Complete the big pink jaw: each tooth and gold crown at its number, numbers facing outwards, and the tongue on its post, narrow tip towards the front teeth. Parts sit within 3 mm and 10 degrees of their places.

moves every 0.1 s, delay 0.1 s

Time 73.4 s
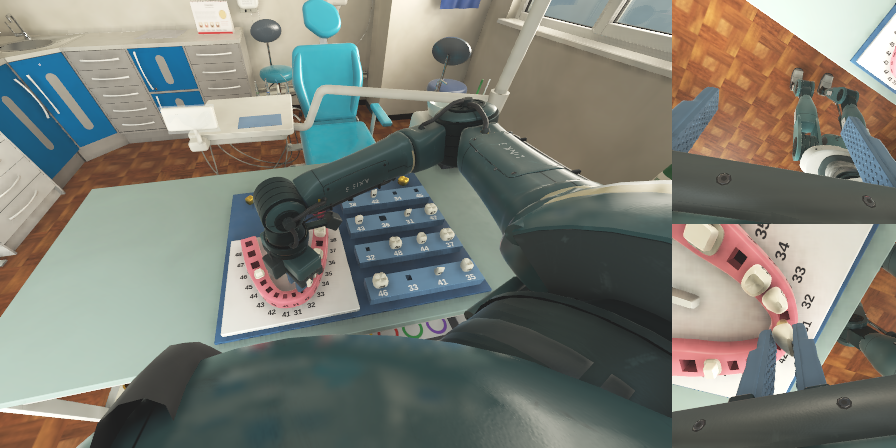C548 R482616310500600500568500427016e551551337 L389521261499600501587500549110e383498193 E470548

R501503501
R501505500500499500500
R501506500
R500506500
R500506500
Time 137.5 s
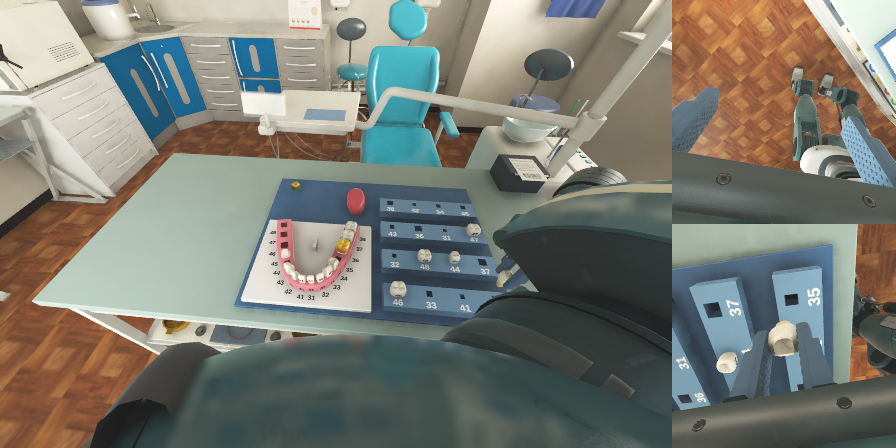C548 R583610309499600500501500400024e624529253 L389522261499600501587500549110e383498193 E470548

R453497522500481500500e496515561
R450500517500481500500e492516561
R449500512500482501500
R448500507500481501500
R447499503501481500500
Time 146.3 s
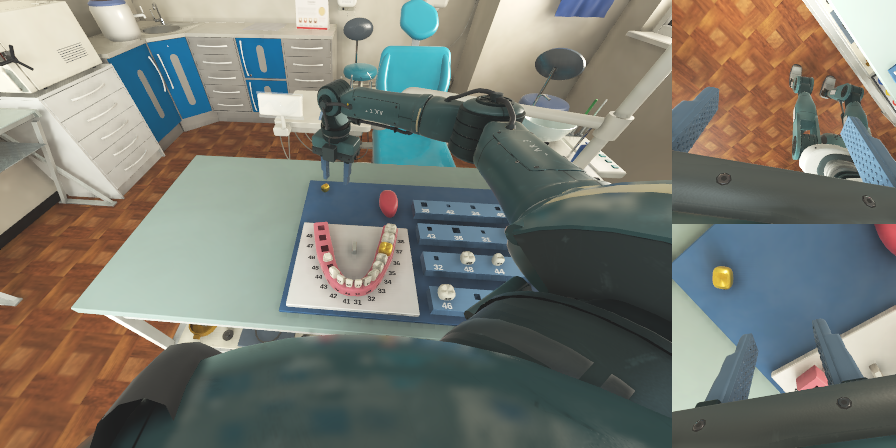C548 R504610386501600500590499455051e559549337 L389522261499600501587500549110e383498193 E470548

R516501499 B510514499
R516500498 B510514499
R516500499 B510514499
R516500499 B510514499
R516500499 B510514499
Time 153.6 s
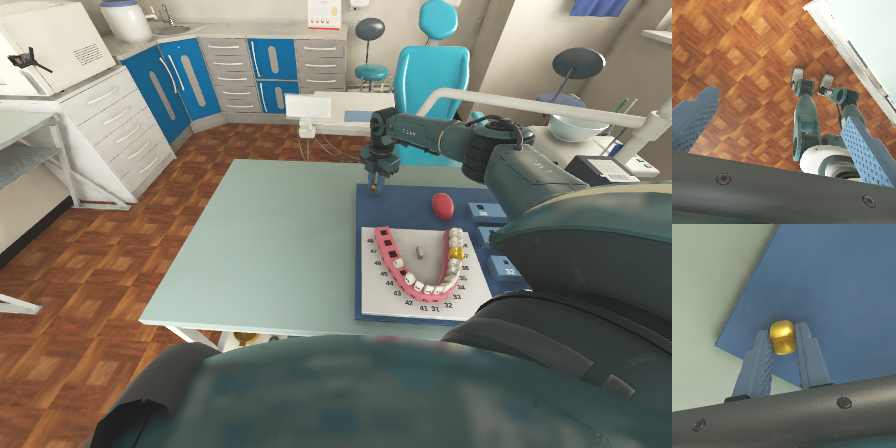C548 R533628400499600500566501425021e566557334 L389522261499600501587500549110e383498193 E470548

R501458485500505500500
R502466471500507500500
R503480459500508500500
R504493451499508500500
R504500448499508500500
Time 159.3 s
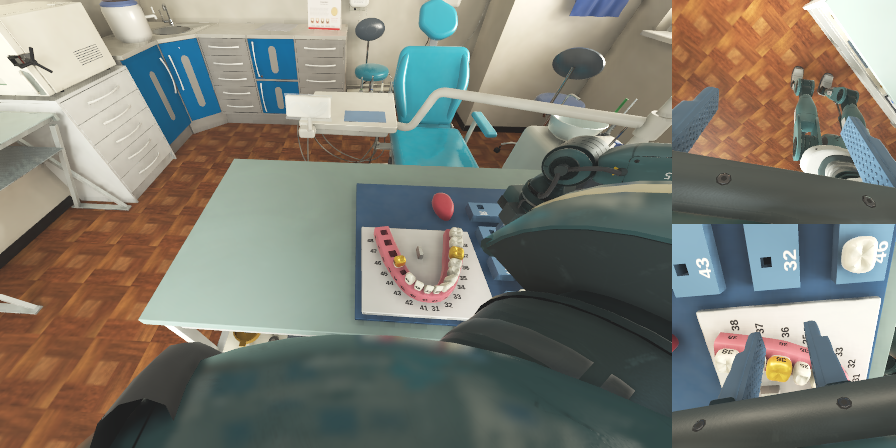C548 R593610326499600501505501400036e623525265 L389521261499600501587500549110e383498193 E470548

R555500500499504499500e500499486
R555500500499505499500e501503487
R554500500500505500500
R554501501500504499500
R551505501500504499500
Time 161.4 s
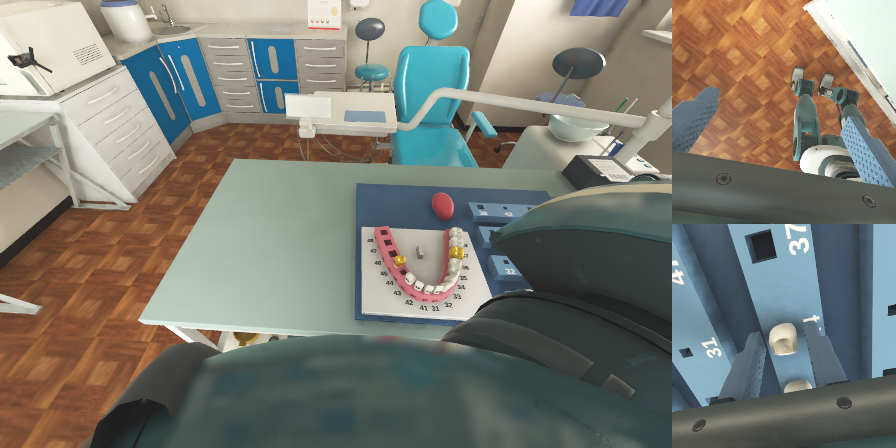C548 R637627326499600500491500400036e624531265 L389521261499600501587500549110e383498193 E470548

R500500500500500500476
hold
hold
hold
hold
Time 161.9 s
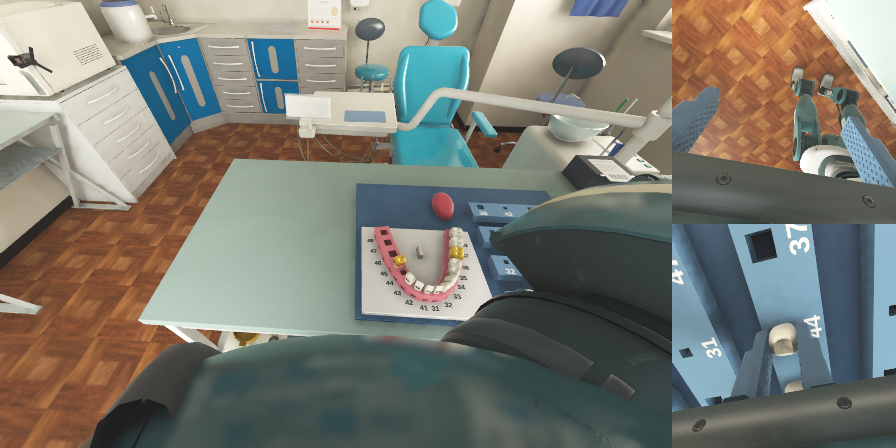C548 R637627326499600500491500400022e624531265 L389521261499600501587500549110e383498193 E470548

hold
R500489500
R499476500e500494488
R494463499500504500500e499489482
R486457499500509500500e498485482
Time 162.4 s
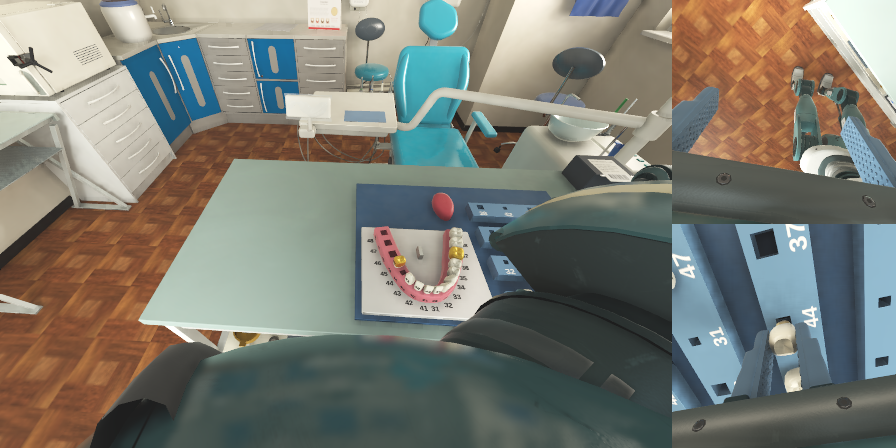C548 R637620326499600500491500400021e624530263 L389522261499600501587500549110e383498193 E470548

R470465498500513500500e497484486
R455479497500516500500e497487491
R446491496500517500500e498491495
R443497496500517501500
R443500496500518501500
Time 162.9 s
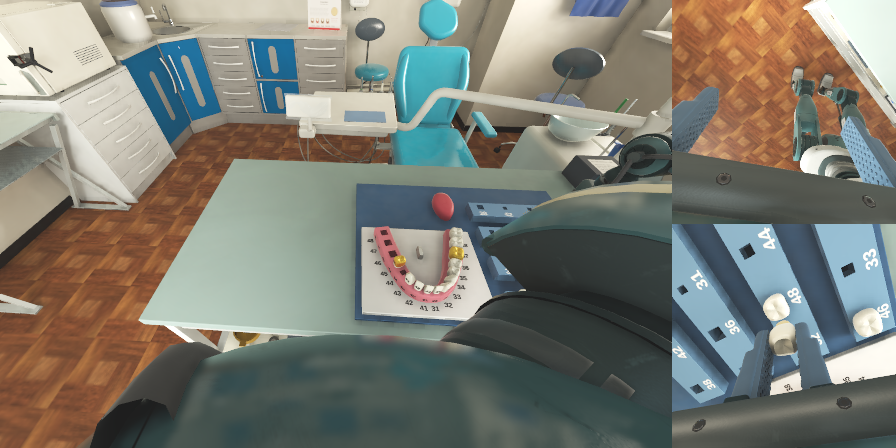C548 R616607325500600500465500406021e623523256 L389522261499600501587500549110e383498193 E470548

R444500496500518501500
R444500496500517501500e500501516
R442500496500518500500e502508520
R443500496500518500500
R443500496500518501500
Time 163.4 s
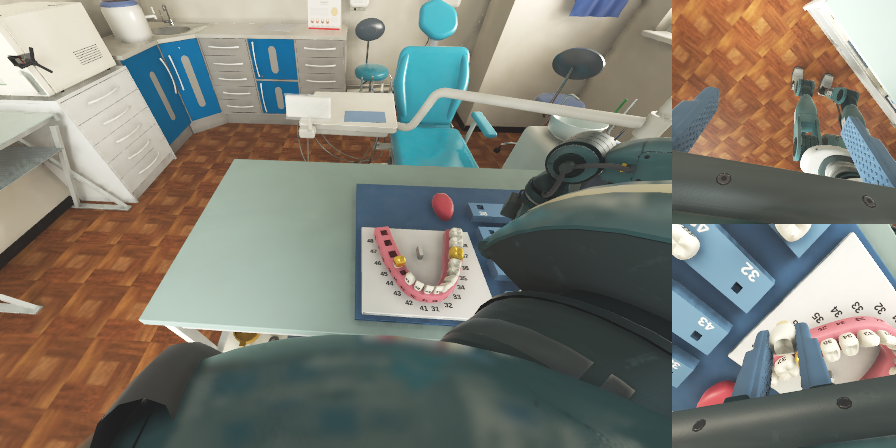C548 R585607323501600500437500423021e623523264 L389522261499600501587500549110e383498193 E470548

R443500496500518501500
R443500496500518500500
R443500497500518500500
R444501497500518501500
R448507496500517501500
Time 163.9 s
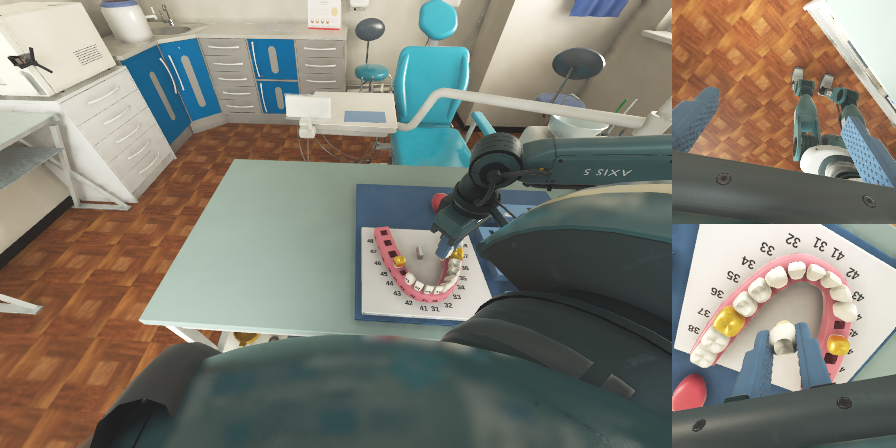C548 R555607321501600500415501447021e620532286 L389522261499600501587500549110e383498193 E470548

R456515496500516500500
R474521497500510500500
R490522498
R499513499
R501504500
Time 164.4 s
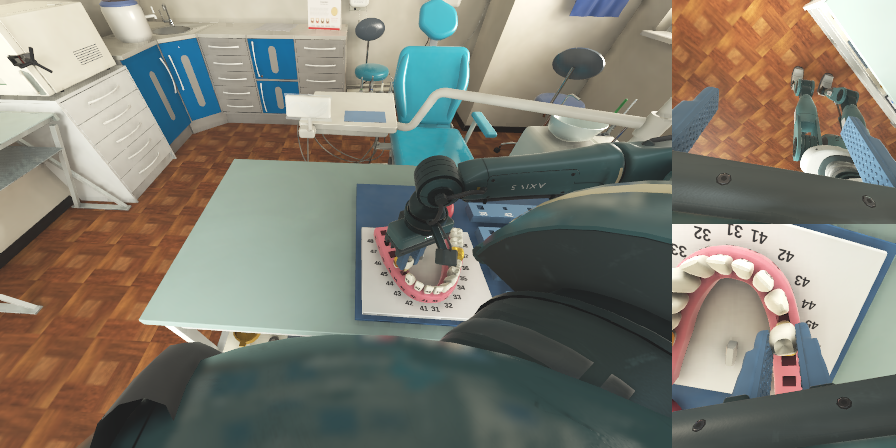C548 R539615320501600500407501463021e610544306 L389522261499600501587500549110e383498192 E470548

hold
hold
hold
R500502501
R500504502
R500506501
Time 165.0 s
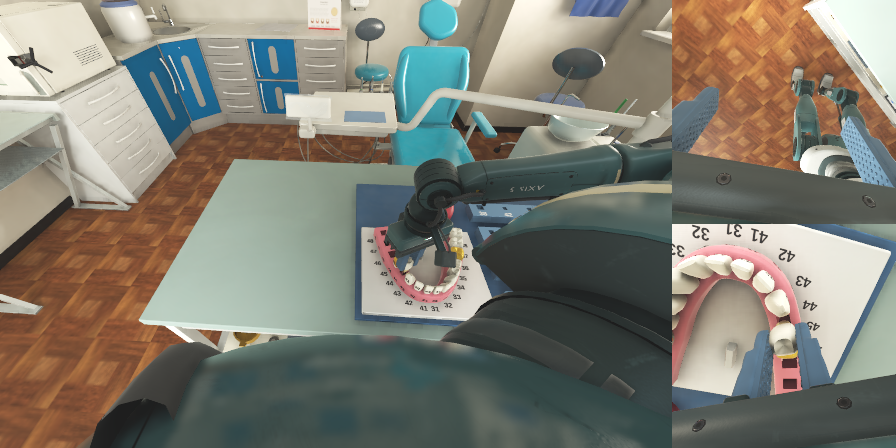C548 R540616320501600500407501463021e610544306 L389522261499600501587500549110e383498193 E470548

R500506500
R500506500
R500505500
R500505500
R500506500
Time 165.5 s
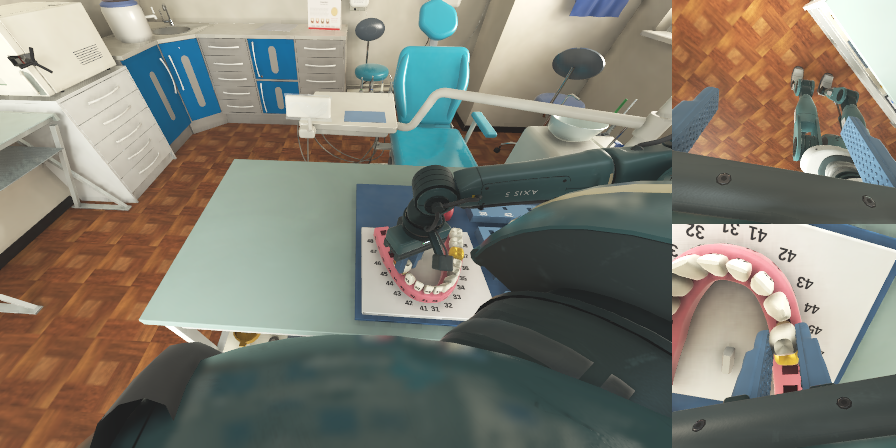C548 R540619321501600500407501463021e610545306 L389522261499600501587500549110e383498193 E470548

R500506500
R500506500
R500506500
R500505500
R500504500
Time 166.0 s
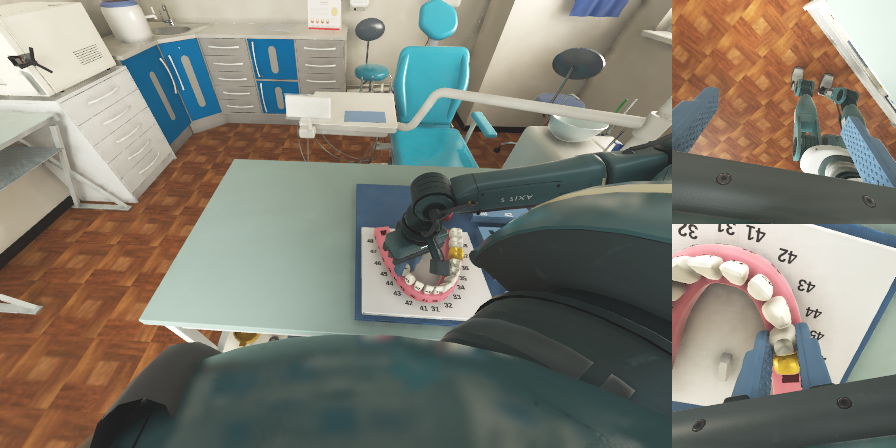C548 R540623321501600500407501463021e609546307 L389522261499600501587500549110e383498193 E470548

hold
hold
R500501500500500500510
R500501500500500500509
hold
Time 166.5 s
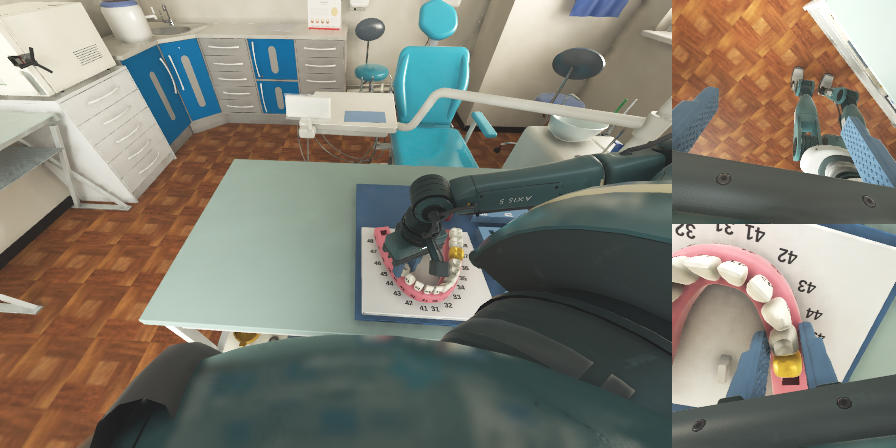C548 R540623321501600500407501463031e609546307 L389522261499600501587500549110e383498193 E470548

hold
R500498500
R500489500
R502479500500500500514
R508471501500496500500
R515469502500492500500
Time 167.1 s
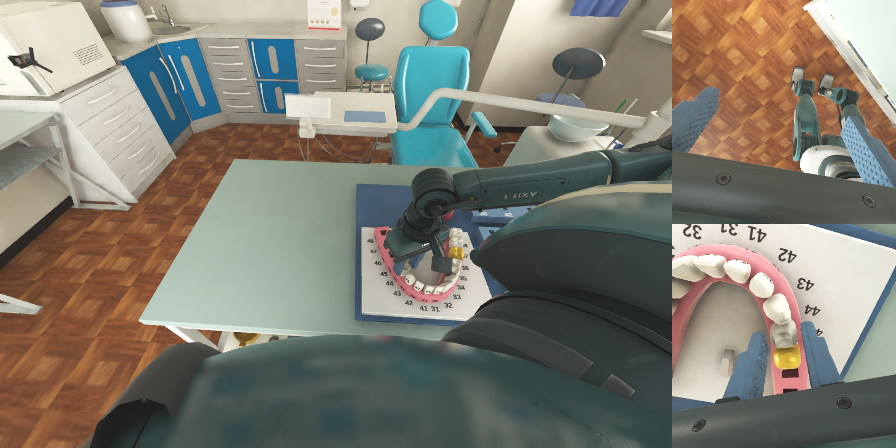C548 R540619321501600500407501463035e610545306 L389522261499600501587500549110e383498192 E470548

R526478502500487500500
R536492501500483500500e521478463
R541499498500481500500
R541500495500481500500
R539500492500481500500
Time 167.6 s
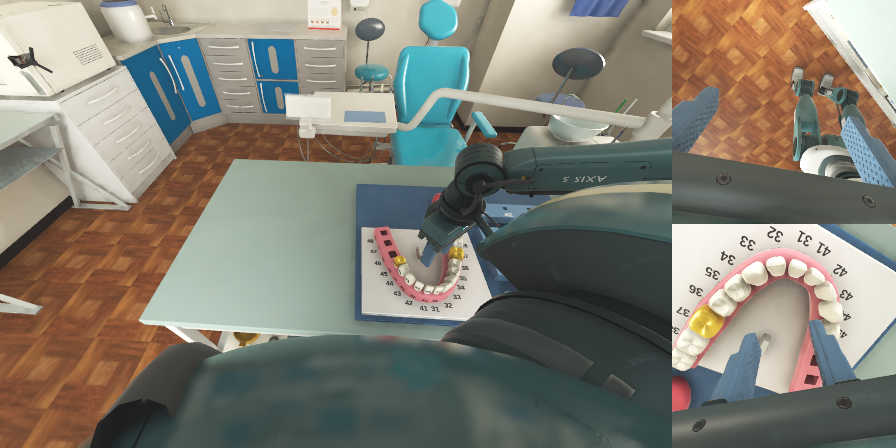C548 R555610321500600500419500441044e619533289 L389522261499600501587500549110e383498193 E470548

R539501489500481500500
R539501486500481500500
R538500484500481500500e501480458
R537500483500481500500e499482459
R536500483500481500500e496483463
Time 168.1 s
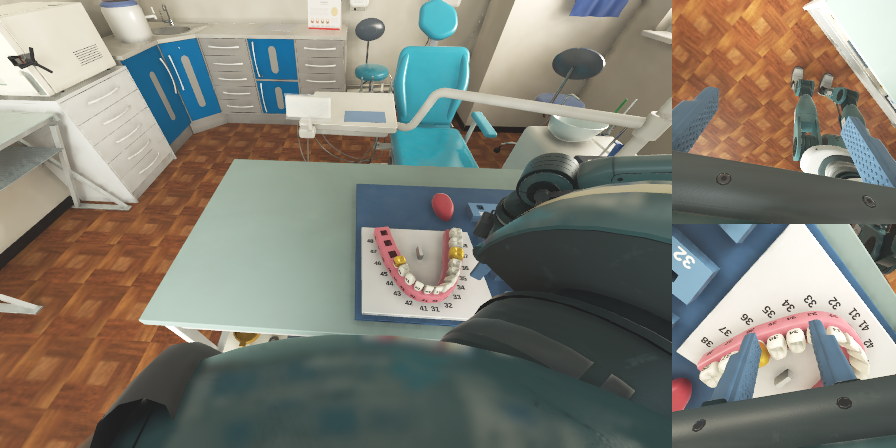C548 R576610314499600500445500417044e622521266 L389522261499600501587500549110e383498193 E470548

R538500485500481499500e494483467
R539501488500481499500e493488473
R536506490499482500500e495493481
R531512492499483500500e498498489
R520515496500486500500
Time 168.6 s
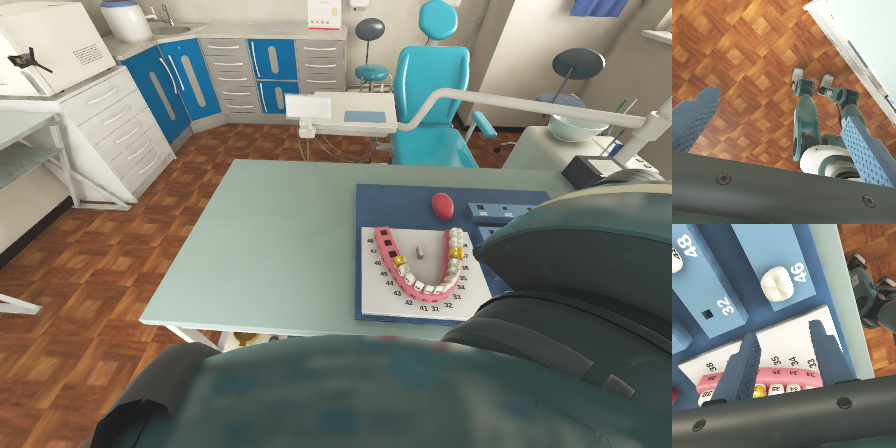C548 R595611306499600500476500403044e619513250 L389522261499600501587500549110e383498193 E470548

R509514499500490500500
R502508500
R500503500
hold
hold
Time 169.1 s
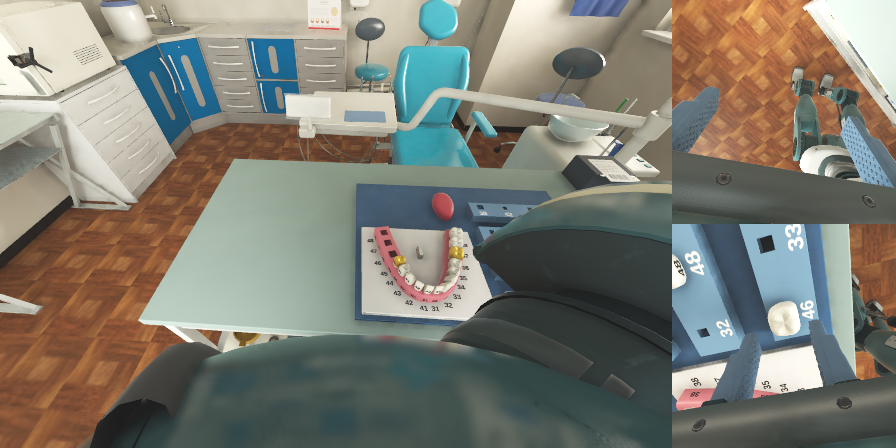C548 R601617305499600500491500400044e620514250 L389521261499600501587500549110e383498193 E470548

R500505500500499500500
R500511500
R500517499
R501520500
R501518500
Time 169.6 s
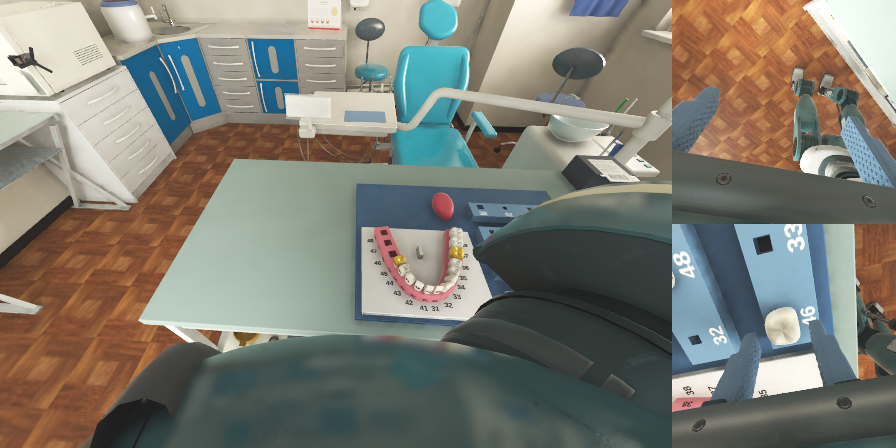C548 R601622305499600500491500400044e621516253 L389521261499600501587500549110e383498193 E470548

R500512500
R500506500
hold
hold
R500500500500500500476
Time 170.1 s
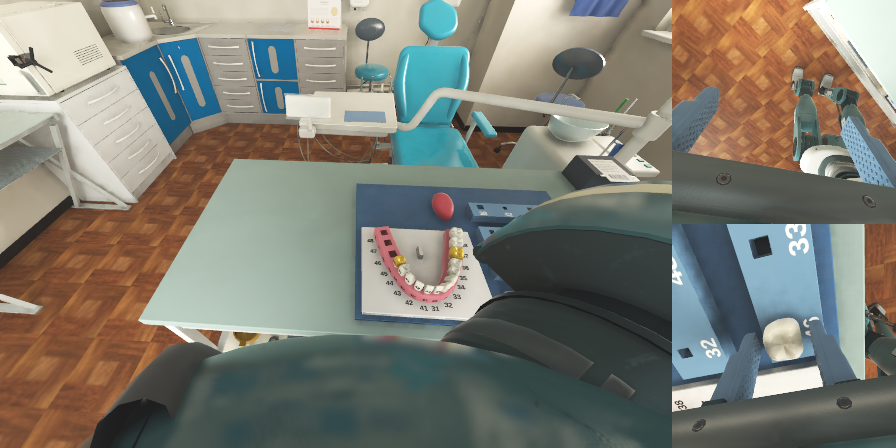C548 R601627305499600500491500400044e622518257 L389521261499600501587500549110e383498193 E470548

hold
hold
hold
hold
hold
R500489500e499497491
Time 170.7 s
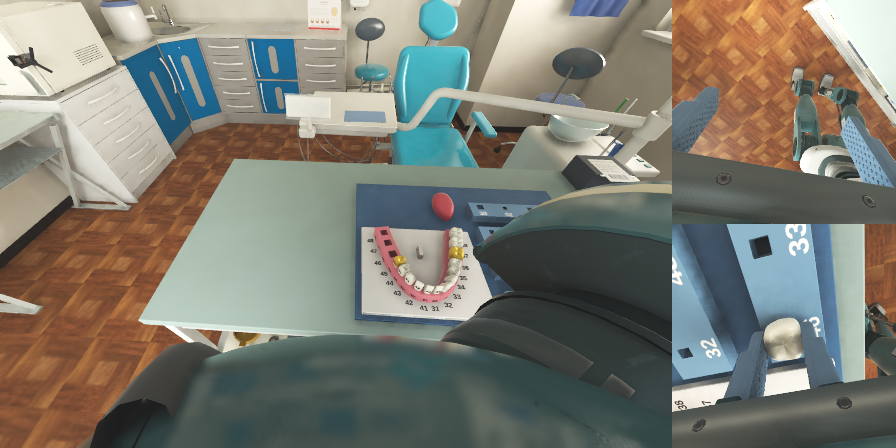C548 R601627305499600500491500400030e622518257 L389521261499600501587500549110e383498193 E470548

R499477500500501500500e497492483
R496466502500505500500e494488481
R491461504500510499500e493487483
R481467508500515500500
R472476512500518500500
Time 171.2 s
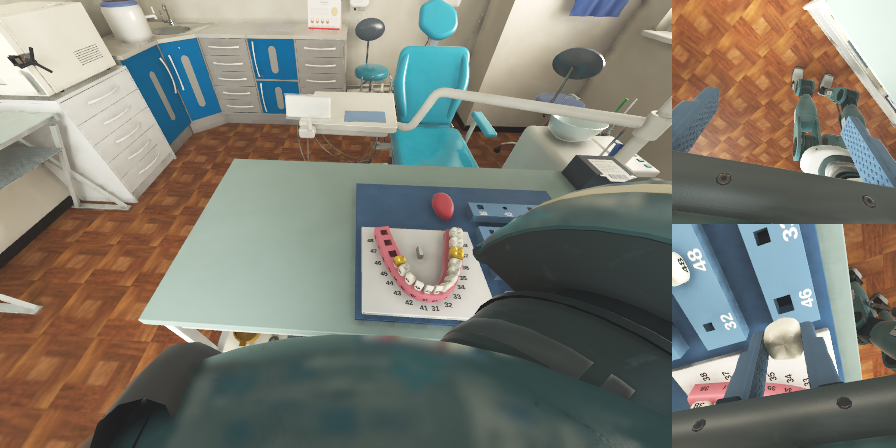C548 R598612306500600500481500402030e619514250 L389521261499600501587500549110e383498193 E470548

R465487515500520500500
R462496516500520500500
R460500517500520501500
R461500516500520501500
R461500516501520500500
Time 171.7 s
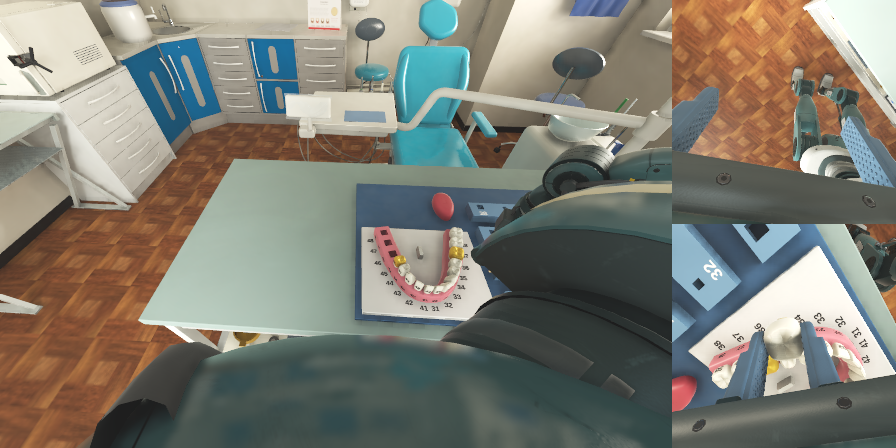C548 R579607314500600500447500415030e621516261 L389521261499600501587500549110e383498193 E470548

R462500516501520500500
R461500516500520500500
R461500516500520500500
R461500516500520500500
R461500516500520500500
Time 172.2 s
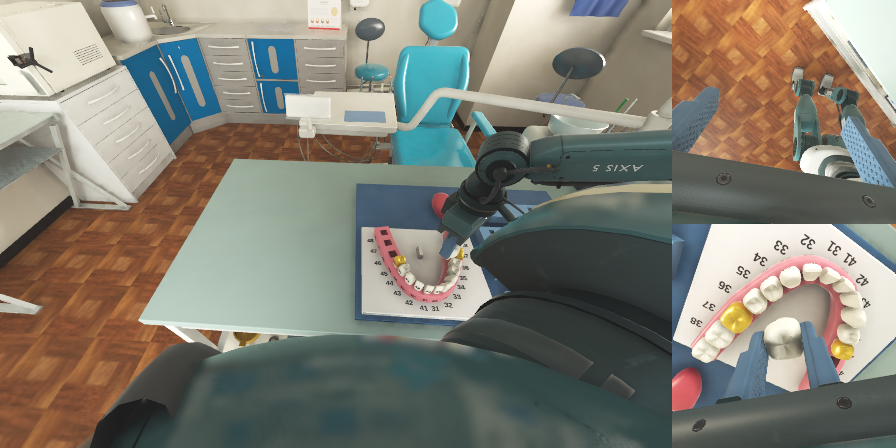C548 R558607323501600500420501440030e620528285 L389521261499600501587500549110e383498193 E470548

R461500516500520500500
R463501515500520500500
R466508514500520500500
R471515511501518500500
R483520506501511500500
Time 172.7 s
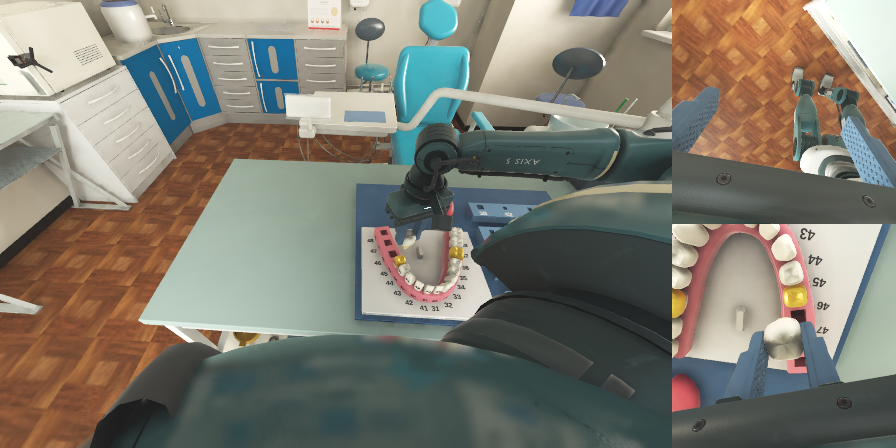C548 R539609332501600500404501473030e610544307 L389521261499600501587500549110e383498193 E470548

R494521502
R499514500
hold
hold
hold
R501501500
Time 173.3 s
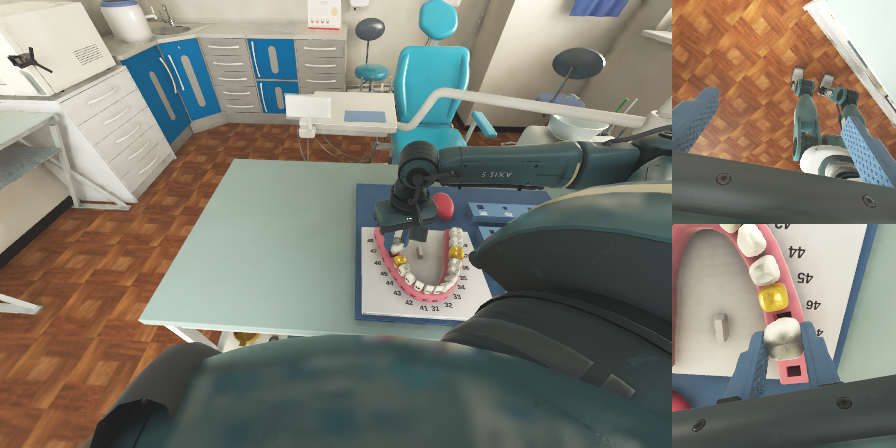C548 R536616333501600501402501479030e606549311 L389521261499600501587500549110e383498193 E470548

R501503501499500501500
R501505501
R500506501
R500506500
R500505500e499499501
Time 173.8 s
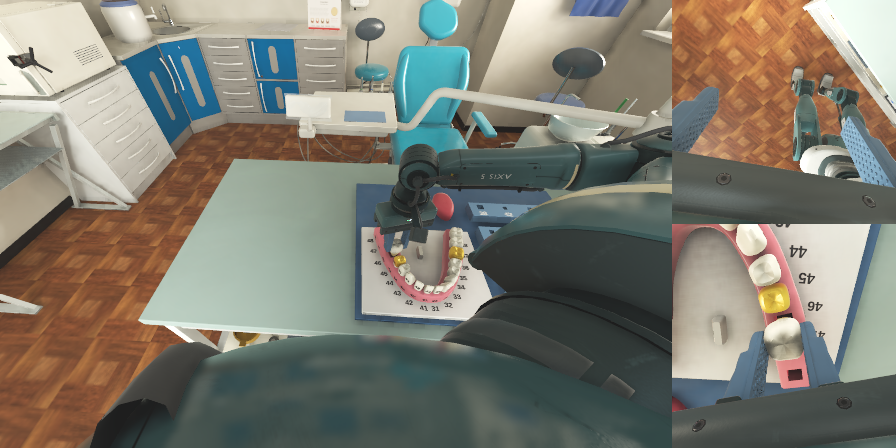C548 R536618334500600500402500479030e606549311 L389521261499600501587500549110e383498193 E470548

R500505500e499496502
R500505500e499499501
R500506500
R500506500
R500506500
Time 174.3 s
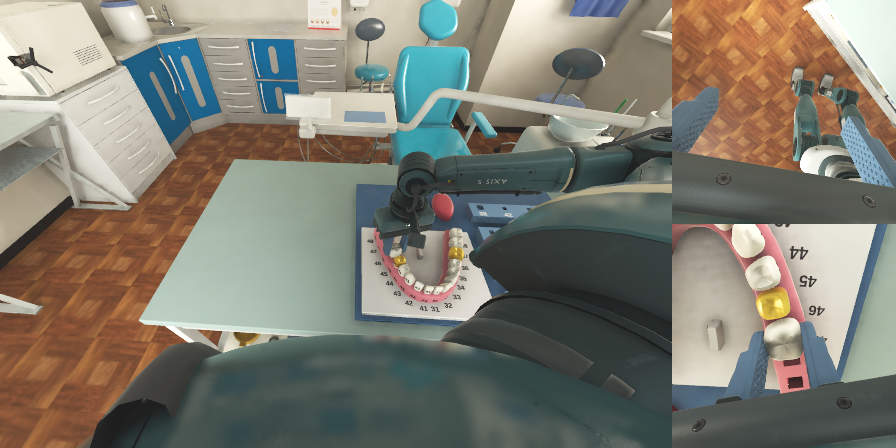C548 R536621333500600500402500479030e605549311 L389522261499600501587500549110e383498193 E470548

R500506499
hold
R500501500
hold
hold
R500500500500500500510
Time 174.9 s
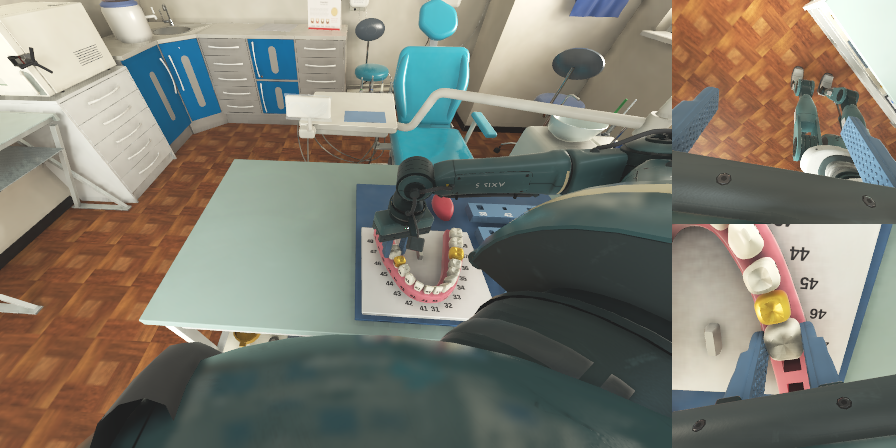C548 R536623333500600500402500479030e605550312 L389522261499600501587500549110e383498193 E470548

R500500500500500500509
hold
hold
R500497500
R500488500
R503478501500499500505
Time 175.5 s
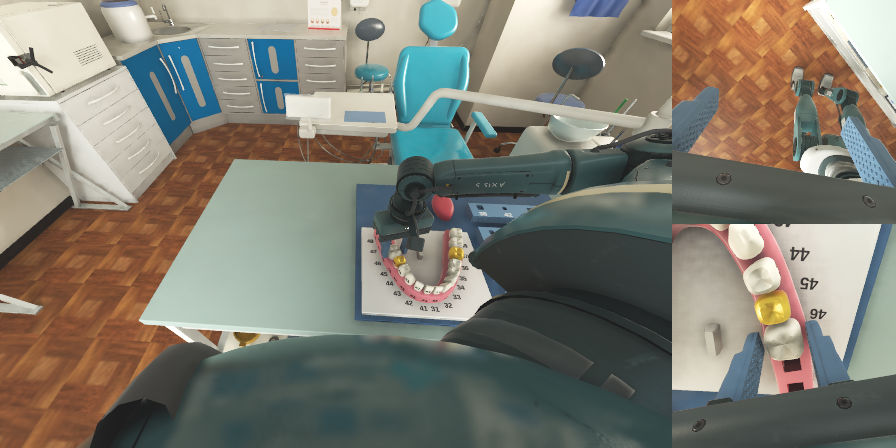C548 R536623333500600500402500479039e605550311 L389522261499600501587500549110e383498192 E470548

R513470502500496500500
R525469504500492500500
R539481506500488500500
R549494507500486500500
R555501507500485500500
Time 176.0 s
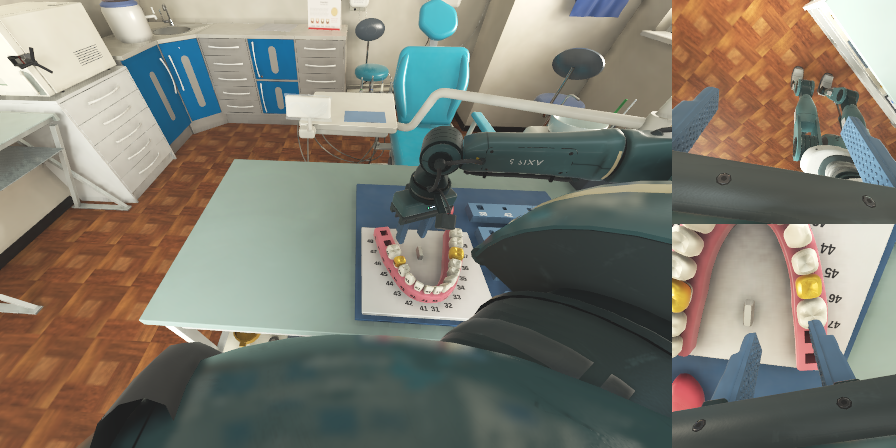C548 R546610335500600500405500468044e612541303 L389522261499600501587500549110e383498193 E470548

R554501507500484500500e516478465
R553500507500484500500
R553500507500484500500
R555501507500484499500
R554501507500484499500
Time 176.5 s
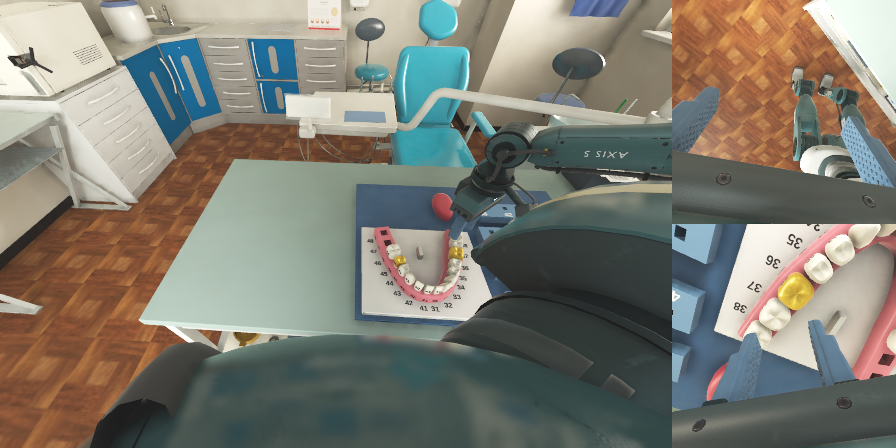C548 R575610338499600500418499442044e620529285 L389522261499600501587500549110e383498193 E470548

R554501507500484499500e503494484
R554500507500484500500
R553500507500484500500
R553500507500484500500
R552500507500485499500
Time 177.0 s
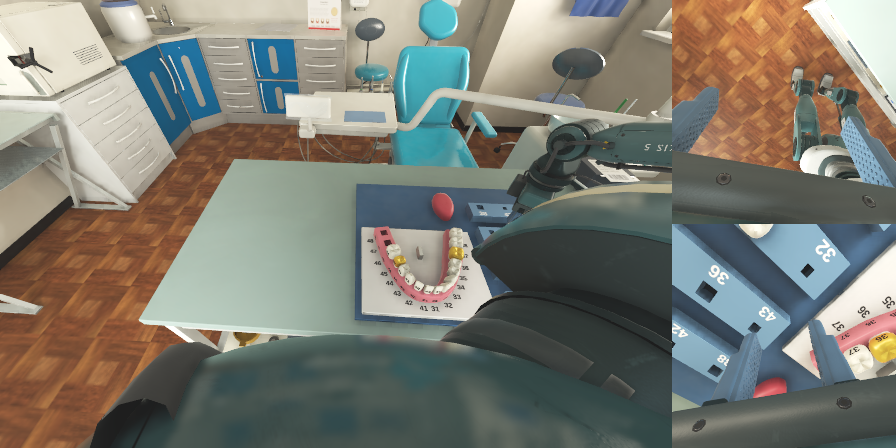C548 R605610341499600500438499421044e622524276 L389522261499600501587500549110e383498193 E470548

R552500507500485499500e501506501
R554501507500484500500e501509503
R554501507500483500500e500510507
R553500507500484499500e499511510
R552501507500484499500
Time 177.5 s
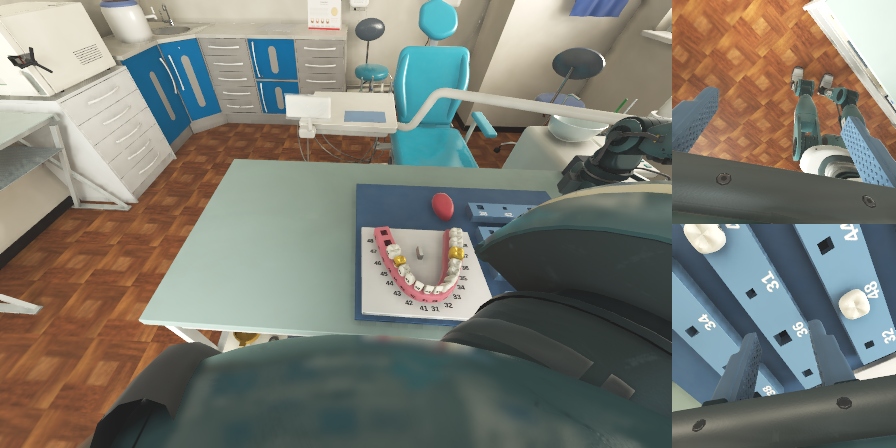C548 R633610345499600500463499407044e622527277 L389521261499600501587500549110e383498193 E470548

R550505506500485500500
R544510506500486500500
R528514504500489499500
R512515502500493499500
R504509500
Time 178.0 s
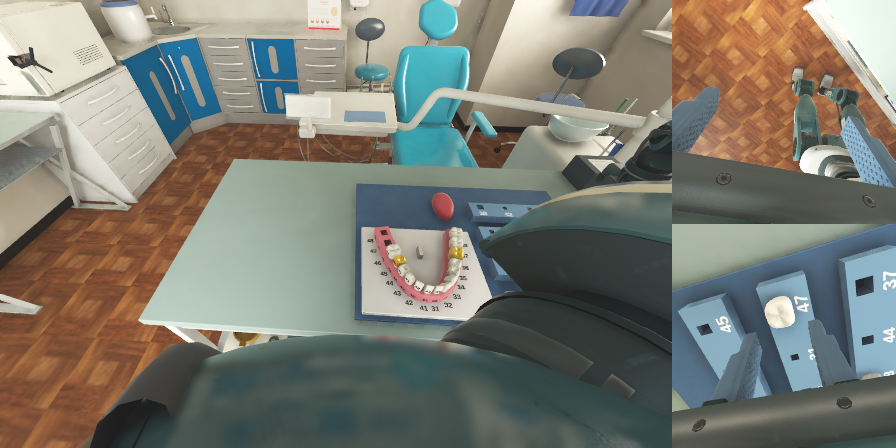C548 R657614348498600500488500401044e620535288 L389521261499600501587500549110e383498192 E470548

R501503500
hold
hold
R499505500
R498511501500499500500
R498517501
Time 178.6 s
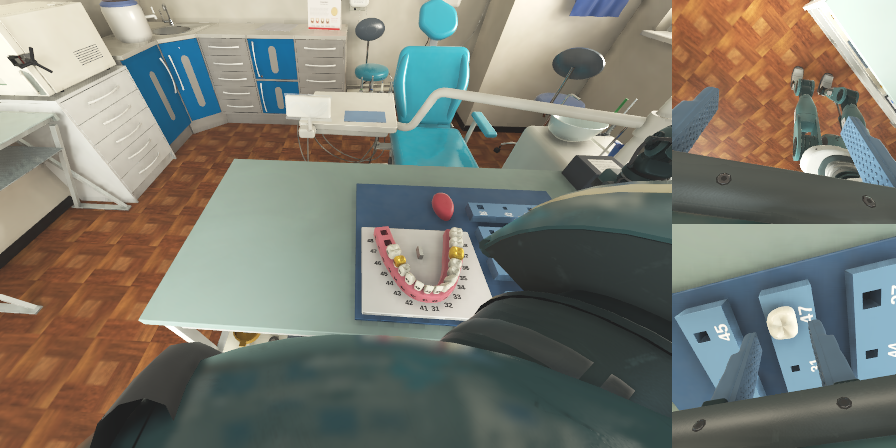C548 R658618348499600500491500400044e619536290 L389521261499600501587500549110e383498193 E470548

R499520501
R500518501
R500513501
R500506500501500499500
hold
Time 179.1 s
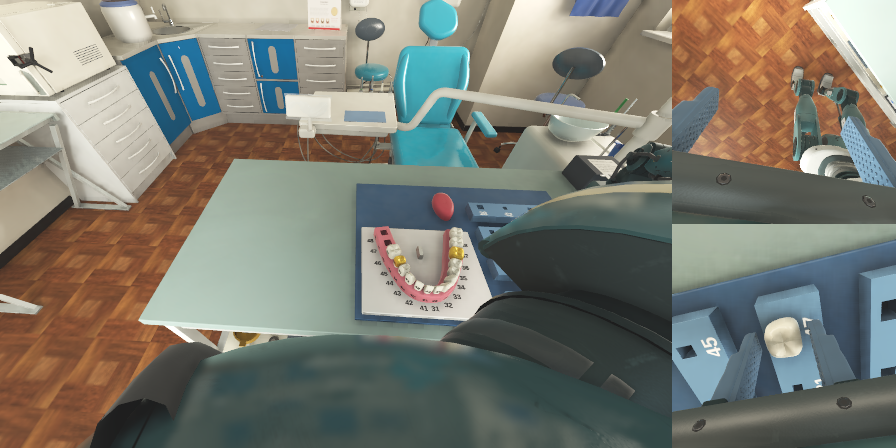C548 R657627348499600500491500400044e617539294 L389521261499600501587500549110e383498193 E470548

R500499500500500500500
R500499500500500500476
R500500500500500500500
hold
hold
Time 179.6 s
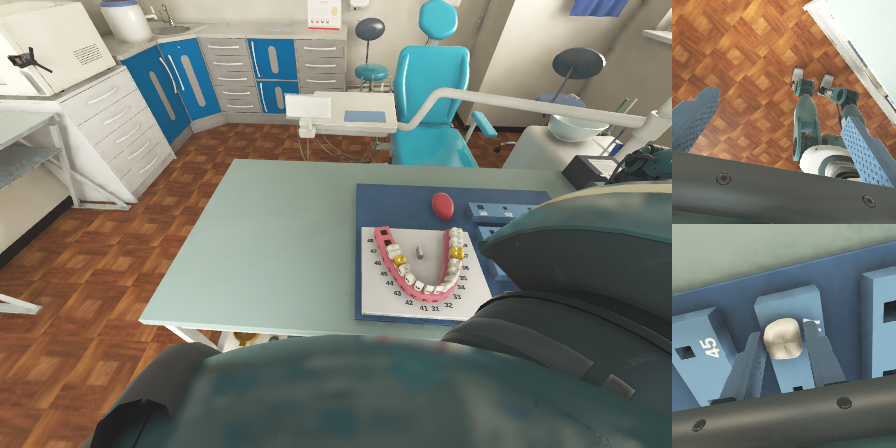C548 R657627348500600501492501400030e617539294 L389521261499600501587500549110e383498193 E470548

hold
hold
R500490500
R499478500500501500500
R494464500500505501500
R485456499500508501500
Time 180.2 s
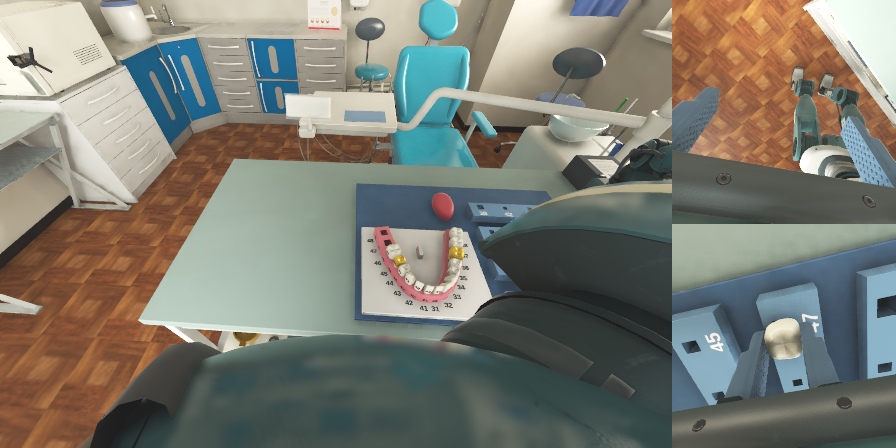C548 R657622348500600500491500400029e618537291 L389521261499600501587500549110e383498193 E470548

R470463498500512500500e509484470
R455478497500515500500
R446491497500517500500
R443497496500517500500
R443500497500517501500
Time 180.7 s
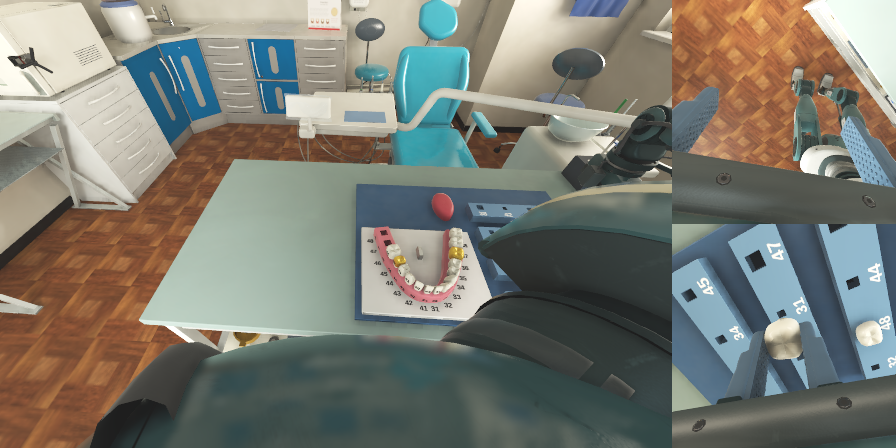C548 R639607347500600500468500405029e622529278 L389522261499600501587500549110e383498193 E470548

R442500496500517501500
R442500497500517501500
R442500497500517501500e499501505
R442500496500517501500e499504507
R443499496500517501500e498505511
